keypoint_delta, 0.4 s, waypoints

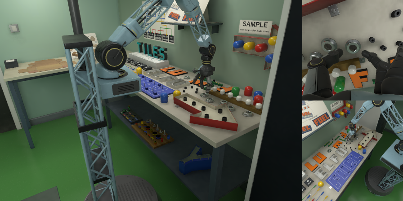R 365 567 1421, 0 100 0, -22 0 97, 56, tips 0 -41 176, 30 125 157, 0 38 178, -30 125 157. Camera 630, -2 42 91, 100 4 0

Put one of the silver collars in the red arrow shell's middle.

R500544501500500496498500505t500500500i500500500m500500500r500500500
